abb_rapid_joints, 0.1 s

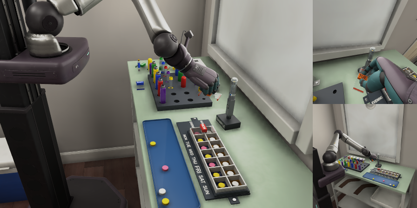R joints -41 68 -61 110 135 48 -62, 611 -2 115, 24 37 -90, 89 -46 4, 4, tips 15 33 123, 16 60 125, 7 45 63, -10 42 56, -22 42 51. Torso joints 797. Base. Camera 494 -868 571, -7 86 -51, 100 8 -1
MoveAbsJ [-40.6,68.3,-61.0,110.0,135.3,48.1,-61.7], vmax, fine, tool0;
g_MoveTo 4.3;
Set_thumb [15.3,33.1,123.3];
Set_index [15.6,59.7,125.1];
Set_middle [6.7,45.1,62.6];
Set_ring [-9.9,42.3,56.1];
Set_little [-22.0,42.1,51.0];
Set_torso [796.7];
Set_base [0.0,0.0,0.0];

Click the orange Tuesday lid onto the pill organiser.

MoveAbsJ [-19.4,73.2,-62.3,101.6,127.5,78.9,-79.2], vmax, fine, tool0;
g_MoveTo 0.0;
Set_thumb [16.0,40.3,121.2];
Set_index [17.0,52.3,122.6];
Set_middle [6.6,45.1,62.5];
Set_ring [-10.0,42.5,56.0];
Set_little [-21.3,41.3,51.6];
